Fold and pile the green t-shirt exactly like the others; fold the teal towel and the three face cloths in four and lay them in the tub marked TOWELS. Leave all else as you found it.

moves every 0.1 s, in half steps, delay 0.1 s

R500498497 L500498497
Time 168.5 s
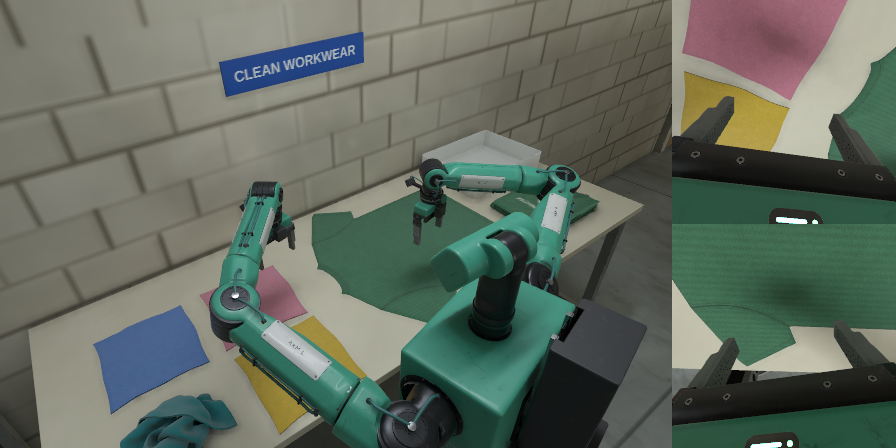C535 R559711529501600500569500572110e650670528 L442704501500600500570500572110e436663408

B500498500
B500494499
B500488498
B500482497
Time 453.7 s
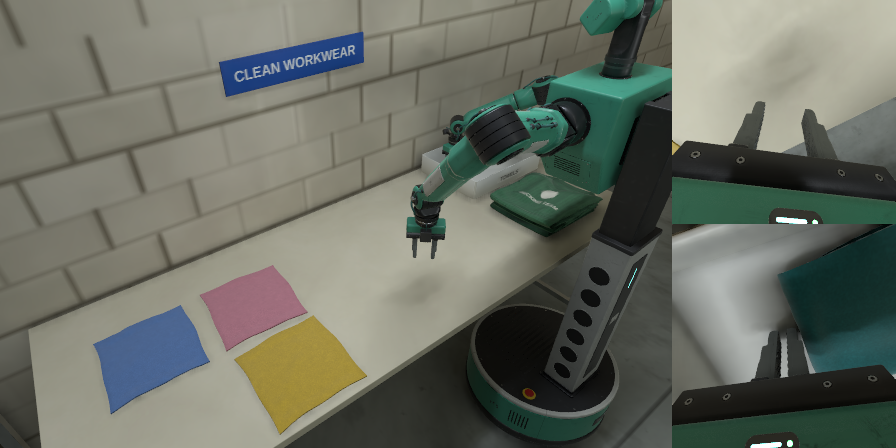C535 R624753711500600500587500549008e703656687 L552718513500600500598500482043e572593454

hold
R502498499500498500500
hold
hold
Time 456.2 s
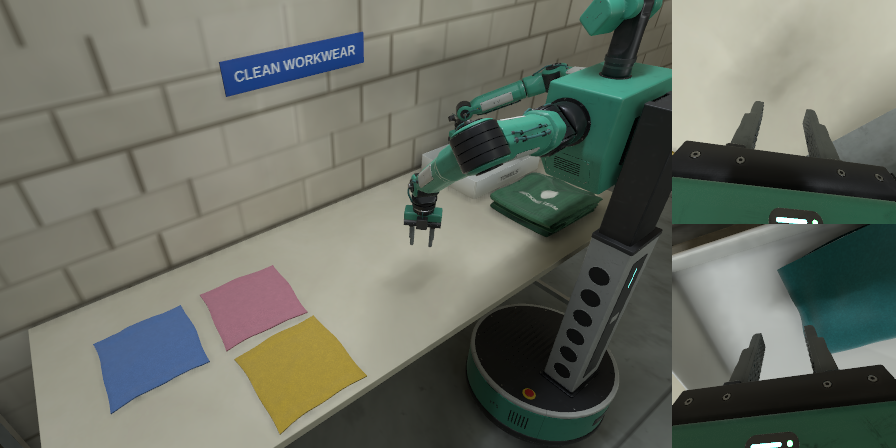C535 R629735713500600500587500550046e713644693 L553717528500600500596500473046e564602457

R516428472500516500500 L508494569500512500500
R523436462498520501500 L511494573500512500500
R530450454498526501500 L513494576500514500500
R534462449500530500500 L519494577501514502500
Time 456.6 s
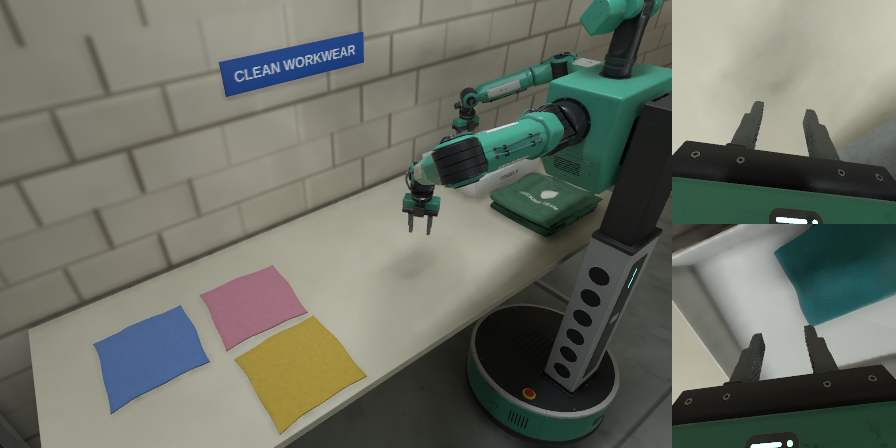C535 R632719707500600500592500540046e720635696 L554716543500600500594500465046e556613463

R536474445499532498500 L524496577501516502500
R536480442497532500500 L529496576500516500500
R533486441497534500500e520486502 L535498574500516500500
R529490440499534498500 L542500574500516500500
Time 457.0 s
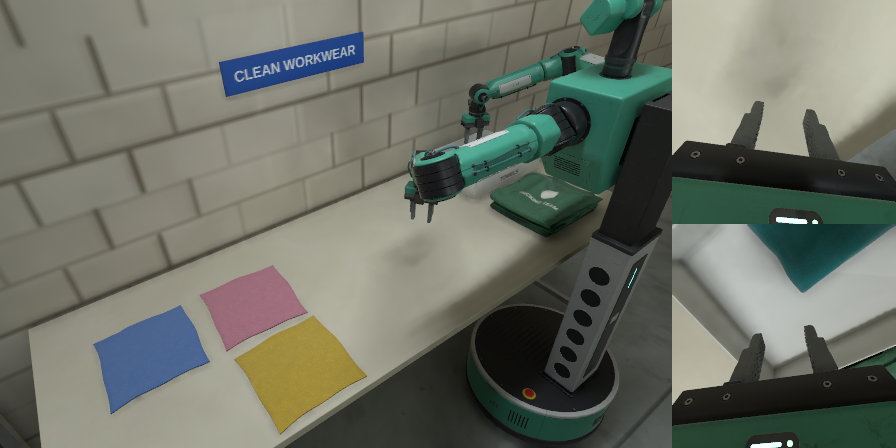C535 R639713695499600500598500518046e728631697 L558715560500600500589500455046e548627473

R527494436499534498500 L547500570500518500500
R525498435500536500500 L551502569500518500500e472564575
R524502436498536501500 L556502566501516502500
R522504437497536500500 L556502563501516502500
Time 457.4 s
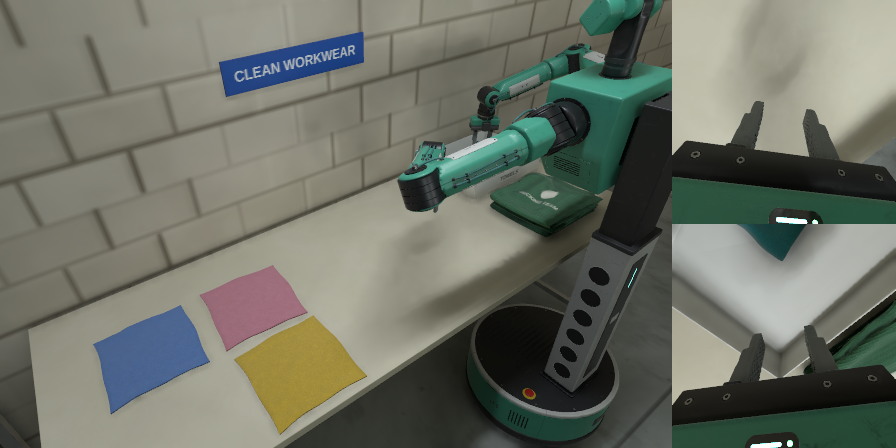C535 R645712682500600501600500491046e732629697 L568716575500600500582500443046e542642488

R518506438499536498500 L559504560500518500500
R515506438500534500500 L560504557500516500500
R513508439498534501500 L560504555500516500500
R515508441498534501500 L560502552500516500500
